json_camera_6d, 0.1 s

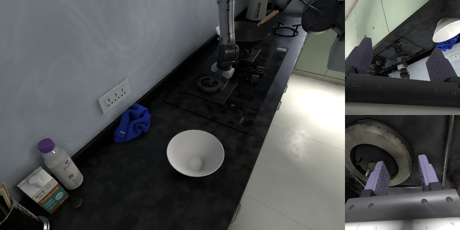R 228 -156 993, -7 65 75, 79 50 -36, 52. L 464 76 416, -30 46 84, -95 -10 -29, 94. Base. Camera 630, -5 -72 -69
{"right": {"position": [0.228, -0.156, 0.993], "rotation": [0.611, -0.569, 0.550, 0.788, 0.499, -0.360], "gripper": 0.052}, "left": {"position": [0.464, 0.076, 0.416], "rotation": [0.051, 0.885, -0.463, -0.951, -0.098, -0.292], "gripper": 0.094}, "base": [0.000, 0.000, 0.000]}

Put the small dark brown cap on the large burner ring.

{"right": {"position": [0.217, -0.153, 0.974], "rotation": [0.554, -0.621, 0.555, 0.828, 0.477, -0.293], "gripper": 0.052}, "left": {"position": [0.463, 0.076, 0.416], "rotation": [0.051, 0.885, -0.463, -0.951, -0.098, -0.292], "gripper": 0.094}, "base": [0.000, 0.000, 0.000]}
